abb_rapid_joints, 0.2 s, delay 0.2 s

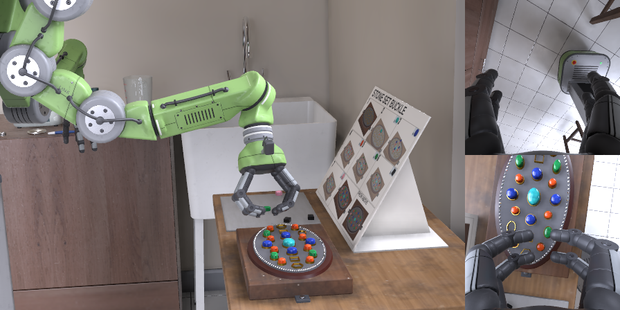R joints 24 -29 71 61 114 121 -54, 381 -446 75, -12 -41 -91, -96 28 0, 21, tips 18 -19 130, 18 18 131, -18 19 131, -18 -19 131. L joints 49 -36 61 88 61 -149 102, 277 427 87, 0 0 -100, 0 -100 0, 126, tips 18 74 147, 18 -74 147, -18 -74 147, -18 74 147. Torso joints 778. Base. Camera -367 -1688 541, 46 86 -23, 87 -48 -4
T_ROB_R: MoveAbsJ [24.0,-29.5,70.5,60.9,113.6,120.7,-53.6], vmax, fine, tool0;
T_ROB_R: g_MoveTo 20.6;
T_ROB_R: Set_thumb [18.4,-18.6,130.4];
T_ROB_R: Set_index [18.4,18.1,130.7];
T_ROB_R: Set_middle [-18.4,18.9,130.8];
T_ROB_R: Set_ring [-18.4,-19.2,130.6];
T_ROB_L: MoveAbsJ [49.3,-35.6,61.0,87.9,61.2,-149.4,101.9], vmax, fine, tool0;
T_ROB_L: g_MoveTo 126.1;
T_ROB_L: Set_thumb [18.4,74.0,146.6];
T_ROB_L: Set_index [18.4,-74.1,146.5];
T_ROB_L: Set_middle [-18.4,-74.1,146.5];
T_ROB_L: Set_ring [-18.4,74.1,146.5];
Set_torso [778.1];
Set_base [0.0,0.0,0.0];

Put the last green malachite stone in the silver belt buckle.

T_ROB_R: MoveAbsJ [16.0,-31.9,70.3,64.0,117.9,115.5,-59.1], vmax, fine, tool0;
T_ROB_R: g_MoveTo 20.9;
T_ROB_R: Set_thumb [18.4,-19.0,130.4];
T_ROB_R: Set_index [18.4,17.7,130.2];
T_ROB_R: Set_middle [-18.4,18.6,131.0];
T_ROB_R: Set_ring [-18.4,-19.2,130.9];
T_ROB_L: MoveAbsJ [49.3,-35.5,60.8,87.9,61.2,-149.3,101.8], vmax, fine, tool0;
Set_base [-0.1,0.2,0.0];
